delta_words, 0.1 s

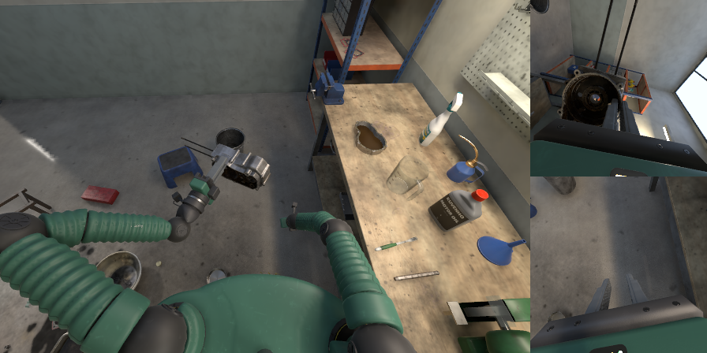R 123 1139 457, -5 93 36, 99 0 14, 34. L -144 591 456, 41 -3 91, -3 -100 -2, 8. Base. Head 4 56. Camera 1559, 0 83 55, 100 0 0

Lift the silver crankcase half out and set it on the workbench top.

R up 1 tipaway 0 L left 1 up 3 near 1 tipright 2 close 8 B500522448 E499500
